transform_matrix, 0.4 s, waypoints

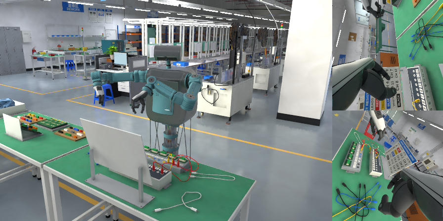R 521 -254 331, 0 0 -100, 63 78 0, 11, tips 18 28 107, 17 65 107, 7 43 74. L 516 77 339, 41 40 -82, -71 71 0, 14, tips 15 -26 124, 15 -68 125, 7 -43 74. Base. Camera 1782 1116 832, -80 -52 -28, -55 84 1
right matrix: -0.780 0.626 0.000 0.521 0.626 0.780 0.004 -0.254 0.003 0.003 -1.000 0.331; gripper: 0.011; thumb: 0.018 0.028 0.107; index: 0.017 0.065 0.107; middle: 0.007 0.043 0.074
left matrix: -0.579 -0.706 0.408 0.516 -0.580 0.708 0.402 0.077 -0.573 -0.004 -0.820 0.339; gripper: 0.014; thumb: 0.015 -0.026 0.124; index: 0.015 -0.068 0.125; middle: 0.007 -0.043 0.074
base: 0.000 0.000 0.000

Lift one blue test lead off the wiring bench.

right matrix: -0.778 0.628 0.000 0.521 0.628 0.778 0.006 -0.255 0.004 0.005 -1.000 0.331
left matrix: -0.577 -0.707 0.409 0.516 -0.579 0.707 0.406 0.075 -0.576 -0.002 -0.817 0.340; gripper: 0.015; thumb: 0.015 -0.027 0.124; middle: 0.007 -0.043 0.075
base: -0.015 -0.071 0.112
